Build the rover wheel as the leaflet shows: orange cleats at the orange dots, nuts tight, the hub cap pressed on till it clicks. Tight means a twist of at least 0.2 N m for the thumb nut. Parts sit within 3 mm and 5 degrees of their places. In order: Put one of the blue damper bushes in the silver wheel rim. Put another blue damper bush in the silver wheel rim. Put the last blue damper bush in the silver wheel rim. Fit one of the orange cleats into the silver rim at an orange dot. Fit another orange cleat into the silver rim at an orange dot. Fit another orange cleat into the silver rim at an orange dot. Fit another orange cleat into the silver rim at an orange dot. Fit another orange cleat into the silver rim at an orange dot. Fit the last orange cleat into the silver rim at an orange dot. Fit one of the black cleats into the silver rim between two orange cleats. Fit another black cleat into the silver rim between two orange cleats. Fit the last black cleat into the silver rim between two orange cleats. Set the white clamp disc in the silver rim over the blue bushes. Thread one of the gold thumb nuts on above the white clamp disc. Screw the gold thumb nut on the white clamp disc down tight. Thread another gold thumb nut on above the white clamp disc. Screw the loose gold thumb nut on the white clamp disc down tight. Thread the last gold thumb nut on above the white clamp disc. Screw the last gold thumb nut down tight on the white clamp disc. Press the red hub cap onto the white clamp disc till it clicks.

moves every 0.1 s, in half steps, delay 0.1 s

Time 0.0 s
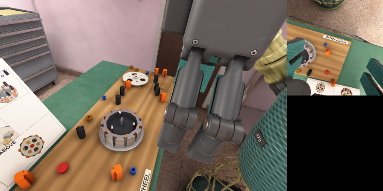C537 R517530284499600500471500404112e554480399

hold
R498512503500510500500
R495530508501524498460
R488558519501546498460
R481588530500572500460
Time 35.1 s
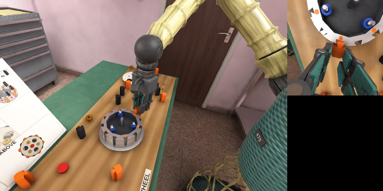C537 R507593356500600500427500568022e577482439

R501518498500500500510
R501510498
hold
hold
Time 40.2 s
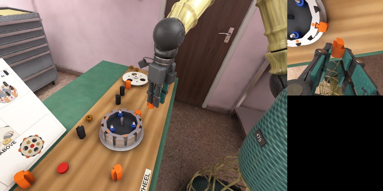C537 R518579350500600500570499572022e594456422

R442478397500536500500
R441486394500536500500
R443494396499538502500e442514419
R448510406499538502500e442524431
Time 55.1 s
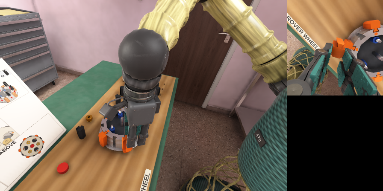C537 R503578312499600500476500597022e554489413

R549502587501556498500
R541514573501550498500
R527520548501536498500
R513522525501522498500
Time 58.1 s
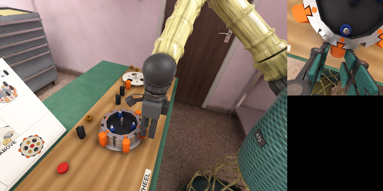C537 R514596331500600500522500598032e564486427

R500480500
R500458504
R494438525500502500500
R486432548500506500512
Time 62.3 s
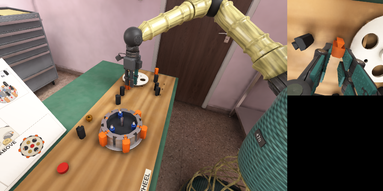C537 R492599411500600500546500589022e593504466

hold
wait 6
R501480498
R500456496500494500500
R496430481500470500500
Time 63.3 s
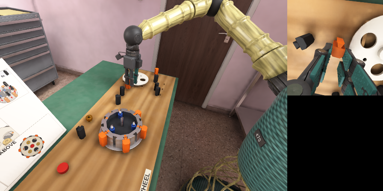C537 R492594411500600500545500590022e594502466

R492416464500444500500
R490428449500426500500
R487448438500416500500
R486468432500410500500
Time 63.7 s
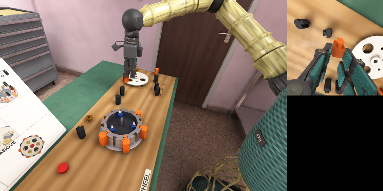C537 R490579401500600500493500600022e591499463

R485480429498410499500
R485488427498412499500
R486496425500410500500
R486504425499410502500e453524477
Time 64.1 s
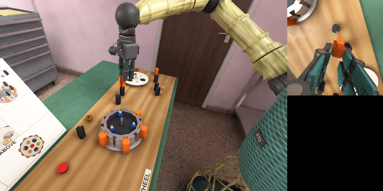C537 R487576385500600501431500572022e582500457

R486506428497410501500
R486510432498412499500
R486514432500412500500
R489518439499418502500
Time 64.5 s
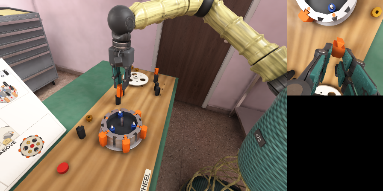C537 R484578371501600500402501521022e574504453

R490518451499428502500
R494514468497450501500
R497510482498470499500
R501508491500486500500
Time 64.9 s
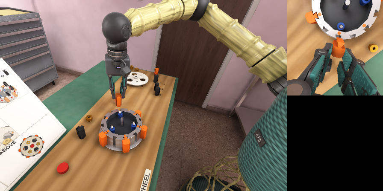C537 R482582361500600500404500472022e565510448

R499506497
R500504500
hold
hold
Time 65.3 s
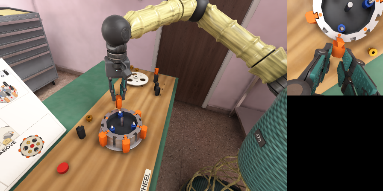C537 R482583361500600500404500471022e565510448

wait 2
R501502503
R502506504
R502508501
R500508500
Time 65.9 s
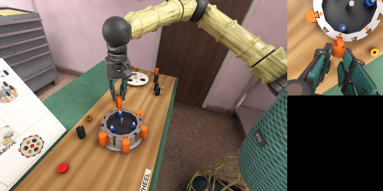C537 R482584362500600500404500471022e565510448

R500508500
R500508500
R501508498
R501506498
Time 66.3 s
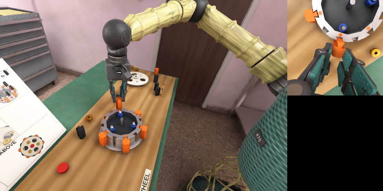C537 R482586362500600500404500471022e565511448

hold
hold
R500516500
R501532498
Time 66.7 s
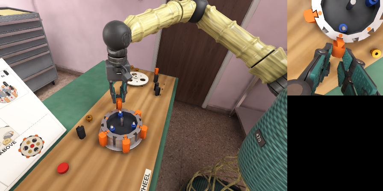C537 R482587362500600500404500471022e565512448

R501540498
R500536500
R500528500
R501518498500500500510
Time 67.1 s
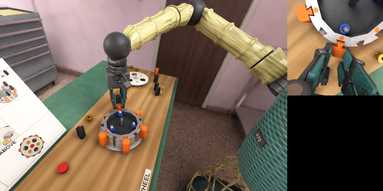C537 R482595362500600500404500471022e563515449

R501510498
hold
hold
hold
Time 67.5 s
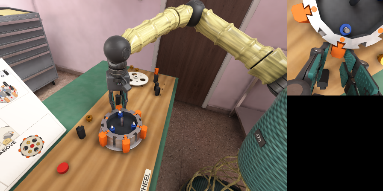C537 R482597362500600500404500471032e563516448

hold
R502476501
R505456510500500500512
R522458547500506500500
R540474587500512500500e568498564
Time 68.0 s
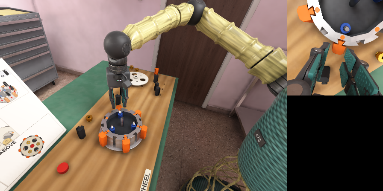C537 R483592363500600500404500471033e565514449

R551486610500512500500e586510580
R555492615500512500500
R555494615501512498500
R555496615501512498500
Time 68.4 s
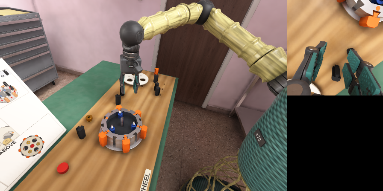C537 R493588385499600500402499480044e583514465

R554500617501512498500
R556502618501512498500
R554502617500510500500e602532552
R554502617501510498500e602534548
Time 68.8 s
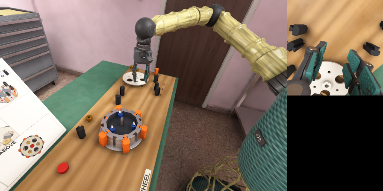C537 R506588410500600500401500489044e605518478

R554504617501512498500e598534540
R554504617501512498500e596536535
R555506615501512498500
R554506614503512499500
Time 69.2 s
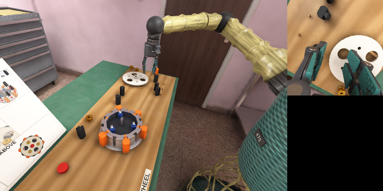C537 R520589440500600499400500498044e633528489

R550508609503512499500
R545510597501510498500
R531510571501508498500
R518508542503506499500
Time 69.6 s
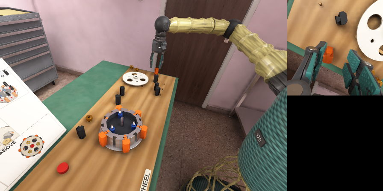C537 R529591460500600499400500506044e646534491

R507504519
hold
R500498500500500500500
hold
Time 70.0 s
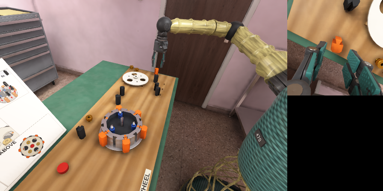C537 R532592466500600500400500508044e650536492

R501502498
R501516498500496500500
R500530500500492500500
R500530500500494500500
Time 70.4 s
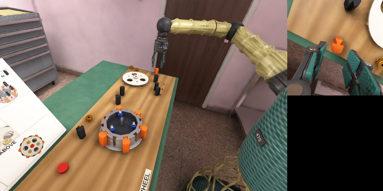C537 R532594466500600500400500507044e650536492

R501522498
R501510498
hold
hold
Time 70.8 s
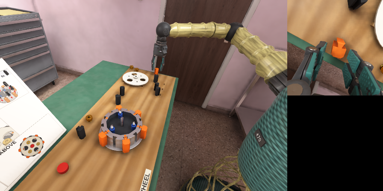C537 R532599466500600500400500505044e650538492

R499500497500500500460
R499500497500500500460
R501498498500500500460
R500498500500500500474
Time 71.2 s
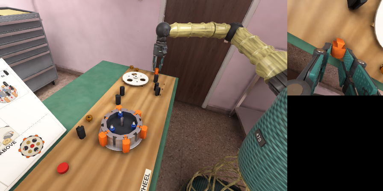C537 R532599466500600500400500505023e650538492

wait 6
R499498497
hold
hold
hold
R500476496
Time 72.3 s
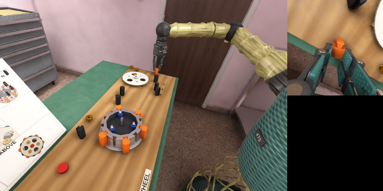C537 R532599466500600500400500505022e650537492

R496450488500496500500
R481430462501484498500e470478495
R463424434501474498500e449464491
R450436410500468500500
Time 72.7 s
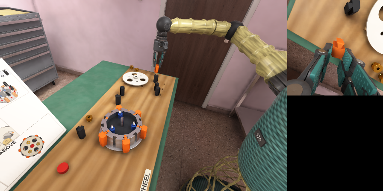C537 R531589463500600500400500499022e648535492

R445448397500464500500
R443462388500464500500
R439472386500466500500
R439480386499466502500
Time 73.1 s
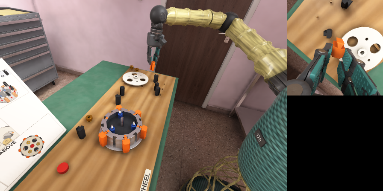C537 R517577438500600501405501470022e624521485

R439484383497466501500e401470462
R439486383499466502500e400476456
R438492385499466502500
R438494385499466502500
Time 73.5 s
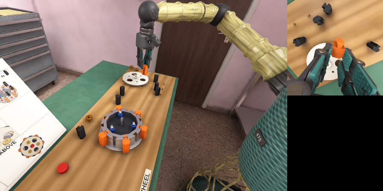C537 R505574416500600501414501449022e608515478

R438496385499466502500
R439500383499466502500
R438504385499468502500
R438506385499466502500e404502428
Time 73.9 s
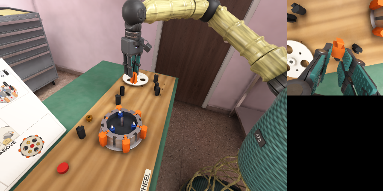C537 R489573387500600501432501426022e580510461

R436508384499466502500
R438512385499466502500
R439516386499464502500
R442520393499464502500
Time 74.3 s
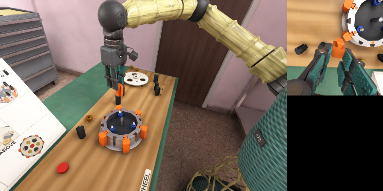C537 R477575365501600500451501413022e564511447

R448524406499466502500
R462524433499474502500
R477524462499484502500
R490518486499492502500
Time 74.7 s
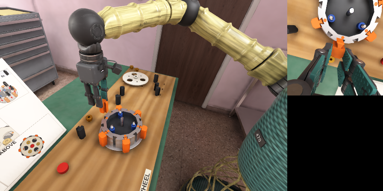C537 R466580344501600501474501404022e550514431

R497510498
hold
hold
R502500501
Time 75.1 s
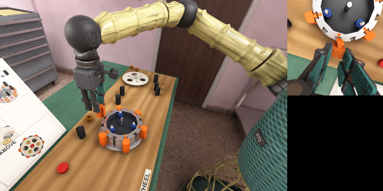C537 R465582342500600500477500403022e548516429

hold
R500500500
hold
hold
R500500500
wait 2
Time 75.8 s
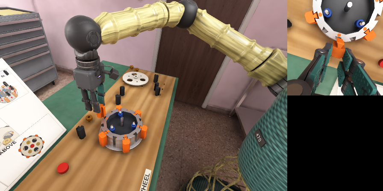C537 R465583343500600500477500403022e548516429

R502500501
R501504503
R501506503
R501508503
R500506500
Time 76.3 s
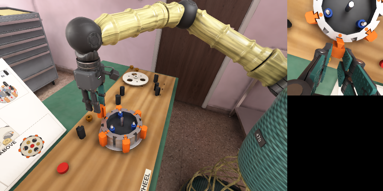C537 R465584343500600500477500403022e548516430

R500506500
R500508500
R500508500
R500506500
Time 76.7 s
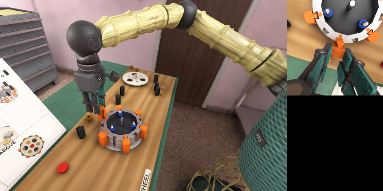C537 R465586343500600500477500403022e548517430

hold
hold
hold
R501516498
R501532498
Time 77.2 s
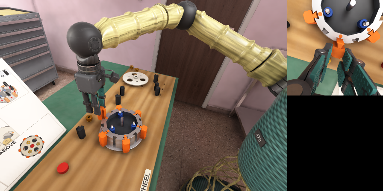C537 R465586343500600500477500403022e548517430

R500540500
R502536501
R503530499
R500520500500500500510
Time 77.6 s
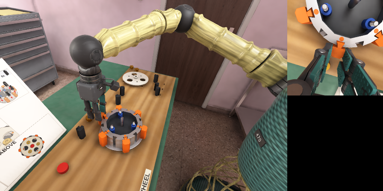C537 R465595343500600500477500403022e547522431

R500510500
hold
hold
hold
hold
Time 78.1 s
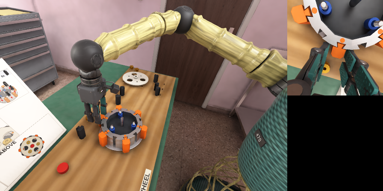C537 R465597343500600500477500403032e547522431

R500480500
R503462507499504502500
R510462540501524503500
R520474577500546500512
R524484600498556499500
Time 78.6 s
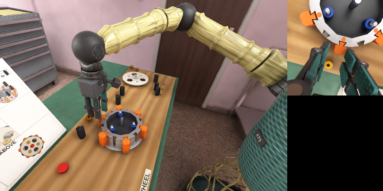C537 R467590349499600500465500406032e553518437

R526490609501556498500
R528494610501554498500
R528496610500554500500
R529500612501556498500e566502565
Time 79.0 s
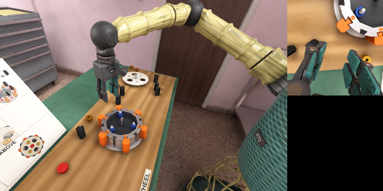C537 R473588373499600500429499429044e567515452

R528502610501556498500
R525506599501552498500
R523510583501546498500
R516514557501534498500
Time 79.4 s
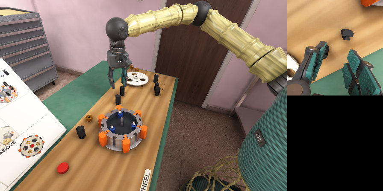C537 R479589396500600500407500464044e580516464

R508516533500522500500
R501510513502510501500
hold
hold
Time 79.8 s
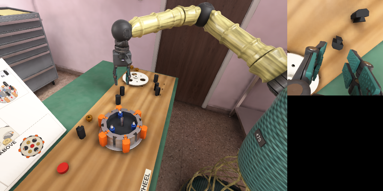C537 R481592403500600500403500478044e583517466

R502514501500506500500
R503530502500510500500
R502530501
R501522498500502500500
